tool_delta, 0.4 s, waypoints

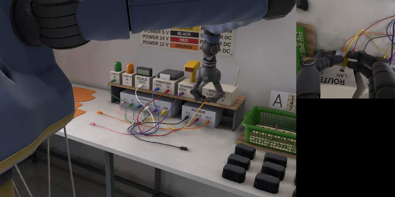R 272 505 1319, 1 99 13, -93 -3 36, 7, tips 0 -16 159, 15 12 159, -15 14 160. Base. Camera 662, 0 35 94, 100 0 0

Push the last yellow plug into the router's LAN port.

R488497503499500501493t500514492i500491496m500488494 B500500500
